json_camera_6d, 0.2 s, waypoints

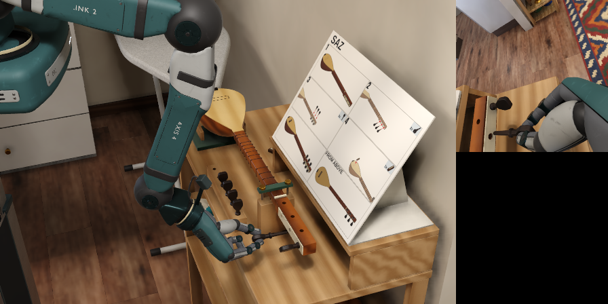R 58 176 1300, 83 -1 55, 18 95 -25, 0, tips 15 37 124, 17 55 126, 7 45 62. Base. Camera 1770, -3 -83 -56
{"arm": {"position": [0.058, 0.176, 1.300], "rotation": [0.524, -0.306, -0.795, 0.177, 0.952, -0.250], "gripper": 0.000, "thumb": [0.015, 0.037, 0.124], "index": [0.017, 0.055, 0.126], "middle": [0.007, 0.045, 0.062]}, "base": [0.000, 0.000, 0.000]}

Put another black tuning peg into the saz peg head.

{"arm": {"position": [0.059, 0.173, 1.302], "rotation": [0.528, -0.309, -0.791, 0.183, 0.951, -0.249], "gripper": 0.000, "thumb": [0.017, 0.052, 0.119], "index": [0.019, 0.040, 0.120], "middle": [0.007, 0.045, 0.062]}, "base": [0.000, 0.000, 0.000]}
